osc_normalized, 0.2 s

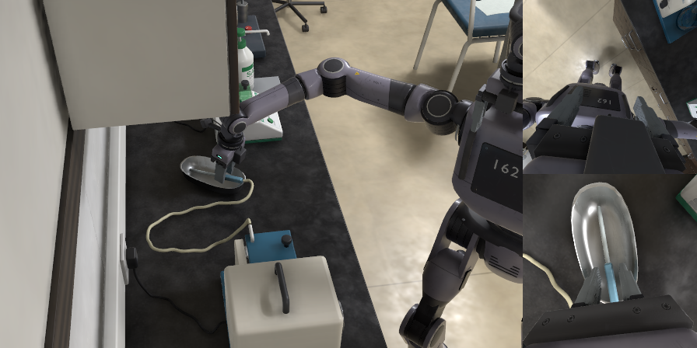R 315 -734 897, 1 -20 -98, -99 -12 1, 34. L 276 -46 1331, 0 0 -100, 0 -100 0, 94. Camera 1410 218 2161, -60 -45 -66, -60 80 0

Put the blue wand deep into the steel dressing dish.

[-0.001, 0.003, 0.013, 0.000, 0.000, 0.000, 0.28, 0.000, 0.000, 0.000, 0.000, 0.000, 0.000, -1.00]
